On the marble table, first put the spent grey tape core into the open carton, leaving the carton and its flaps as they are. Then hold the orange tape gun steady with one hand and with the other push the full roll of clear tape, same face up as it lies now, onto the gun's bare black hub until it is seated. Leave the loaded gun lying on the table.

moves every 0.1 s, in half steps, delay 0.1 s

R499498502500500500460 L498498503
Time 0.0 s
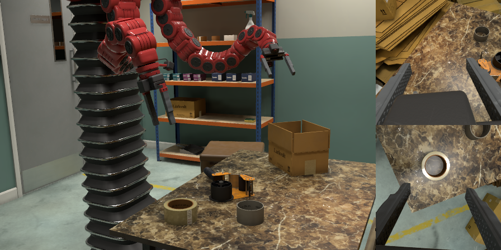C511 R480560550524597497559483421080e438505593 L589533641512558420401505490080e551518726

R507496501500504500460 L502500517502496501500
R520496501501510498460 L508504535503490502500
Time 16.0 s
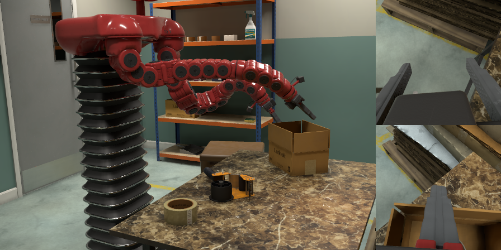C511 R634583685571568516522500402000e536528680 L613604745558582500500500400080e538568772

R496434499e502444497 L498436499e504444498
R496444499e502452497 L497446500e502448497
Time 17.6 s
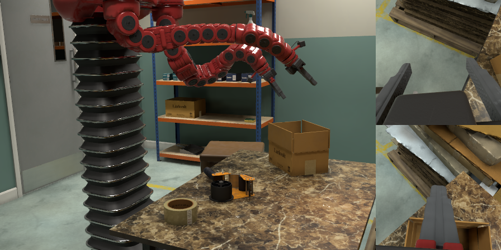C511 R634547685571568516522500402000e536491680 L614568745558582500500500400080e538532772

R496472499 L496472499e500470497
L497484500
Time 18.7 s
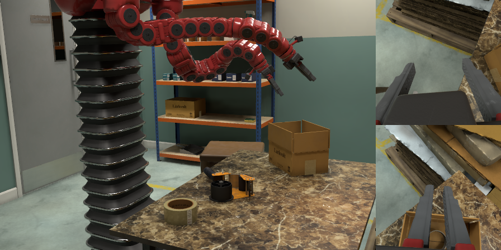C511 R630543681571569514525494403021e532485681 L609565740557582498495501400061e536527771

R448498453482494503500e467514499 L455518451499514504500e491502493
R468498459488500503500e481532492 L471512469500510503500e495506493
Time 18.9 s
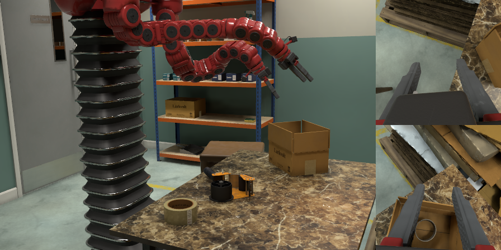C511 R623543675570571511528486405040e527487681 L604568733555583495489501401052e534527770

R475498467490500503500e482560483 L477508477500508503500e497504495
R477494477490498500500e480576471 L479506478500506503500e500508490
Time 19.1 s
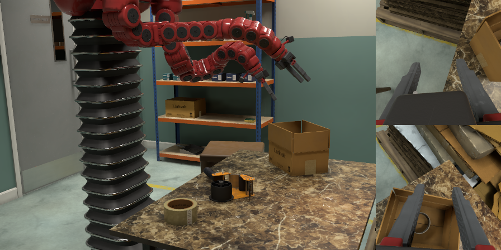C511 R620543671569572509529483406040e525489681 L601569730554584493486501401052e533528770

R474496484492494501500e478574457 L477504477500506503500
R473498489492494501500e483562453 L477504477500506500500
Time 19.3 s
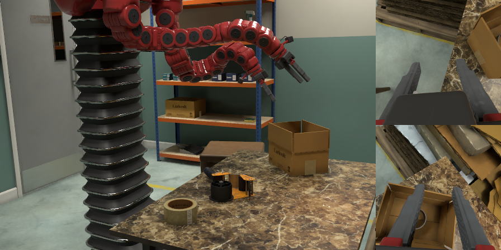C511 R618542669569572506529480406040e523495679 L600570729554584493485501401052e533528769

R472500483492494501500e483548451 L477506477500508500500
R470504483493494502500e483538451 L477508474500508500500
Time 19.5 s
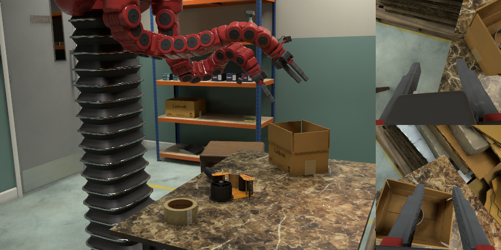C511 R617542668569572505531477408040e521501675 L598571727553584492483501401052e532529768

R458500466488494503500e473540428 L463514460500514503500
R439502449481490505500e463542402 L447520442501520506500
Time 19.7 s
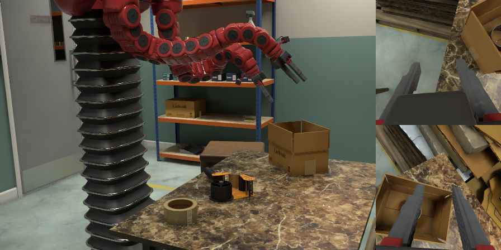C511 R614542666569573504532475409040e519504671 L596571725553584491481501402052e532530768

R420508431472486506500e451544382 L430528424502526507500
R407514418468484508500e445538379 L420534411504532508500
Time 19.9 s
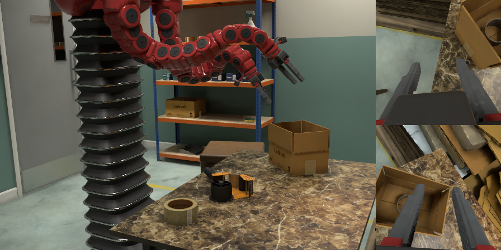C511 R610542663568573501534470411040e516508664 L593573720552585488475501403052e531531767

R399518412466482511500e446538385 L414536403504536508500
R393522410468480515500e449536398 L409536399504538508500e497498465
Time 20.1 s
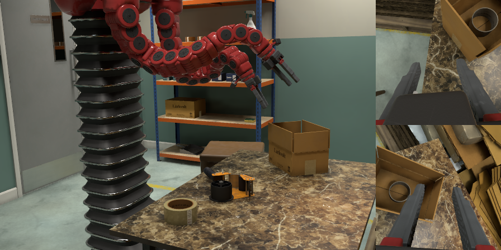C511 R603543656567574497538462416040e511511653 L586576713548586485467502406052e529533764

R394522408466478517500e447532409 L406538400504538508500e502490463
R396520406468476518500 L406540400504538508500
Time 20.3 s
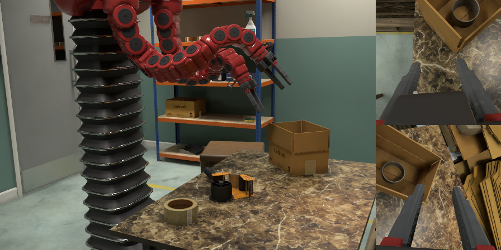C511 R594546649564576492544455422040e506515644 L579580704545587481457502410052e529534761

R396526406468476521500 L405540401504536508500e493524441
R396532409470476522500 L406538400504534508500
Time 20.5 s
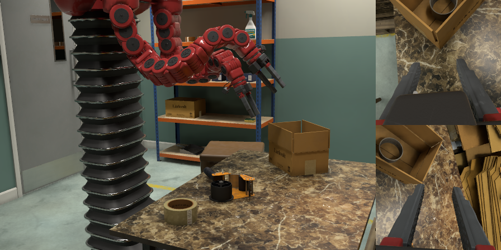C511 R585548641562578488551449431040e501517637 L571583696540589477447502415052e529533757

R397536410470476522500 L408538401505534507500
R397538410471478520500e432520444 L407538402507536508500
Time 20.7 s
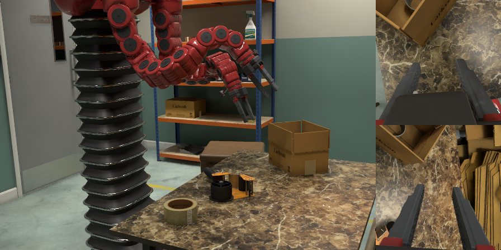C511 R576551634558580485559446439040e495518631 L563587687536590474439502421052e528536751

R399540412473478522500 L405540404507538508500
R399542412475478521500 L405538404505540507500
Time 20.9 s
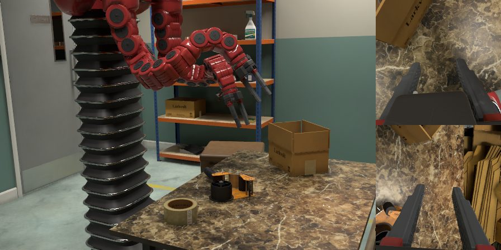C511 R568554626554582481566445449040e488519625 L556591678532591473431502428052e528538745

R399546415477478523500 L407538402506540505500
R399546415477478523500e422520463 L407536402508538503500
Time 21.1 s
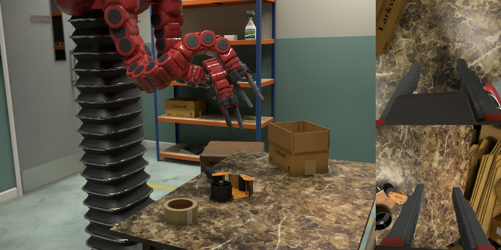C511 R559558619551583478572445457040e482521621 L548594670526592471423502436052e527540738

R399548415480478522500e422520466 L407538402508536503500
R401550416483476522500e421524470 L408538404506532502500
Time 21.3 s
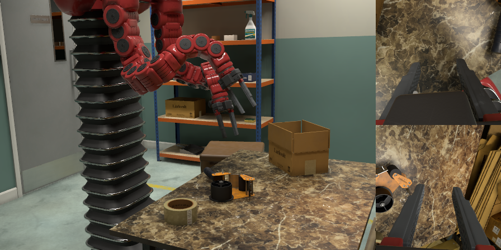C511 R551562611547585475578447466040e474522618 L540598661521593470416502446052e526541730

R401552419484476523500e426528477 L410536405505530504500
R403550420484476523500e433530482 L412534409505528504500
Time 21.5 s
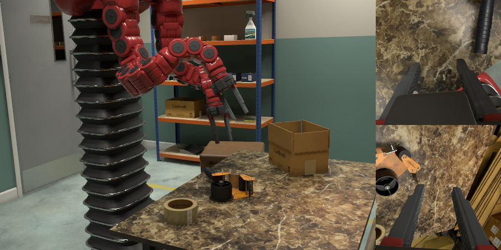C511 R543567604543586473583451475040e467524615 L532602653517594471411503455052e524543721

R402552421483474525500e436530487 L421532419503524502500
R402552421483474525500e436528490 L436524433502520501500
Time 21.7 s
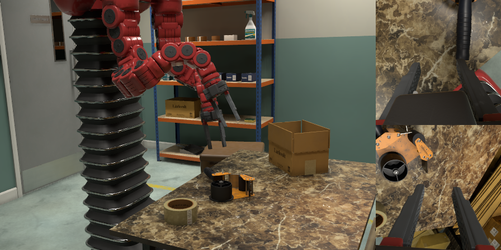C511 R534571596539588472588455483040e461527613 L525605644513595471407502463052e521545713

R402554421484474526500e439528493 L455516454500514500500
R402552421486476524500e444528494 L474504474500508500500
